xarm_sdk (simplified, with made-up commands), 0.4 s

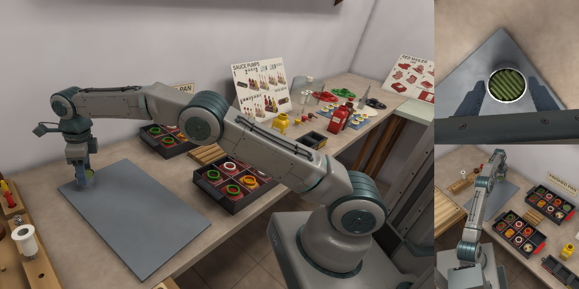R 709 -282 55, 0 0 -100, 11 -99 0, 64. Base. Camera 473 369 578, -19 -83 -53, -98 15 12
arm.set_servo_cartesian([708.7, -282.4, 55.4, 180.0, 0.1, 6.3])
arm.set_gripper_position(492)
base.move(0.0, 0.0, 0.0)

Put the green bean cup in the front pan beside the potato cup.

arm.set_servo_cartesian([709.0, -282.5, 47.5, 179.9, 0.0, 6.3])
